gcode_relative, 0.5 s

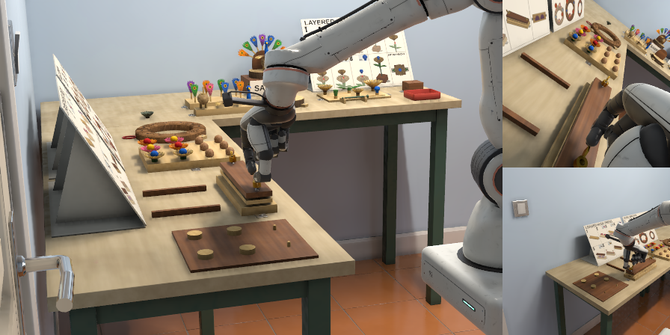R 487 -279 71, 3 -4 -100, 0 -100 4, 21, tips 25 37 155, 24 94 157, 9 64 89, -14 61 79, -31 59 72. Base. Camera 905 1393 562, -23 -94 -26, -97 24 -3

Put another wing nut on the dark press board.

G91 G1 X-0.2 Y-0.5 Z-1.4 A0.0 B-0.2 C0.0 S5.4
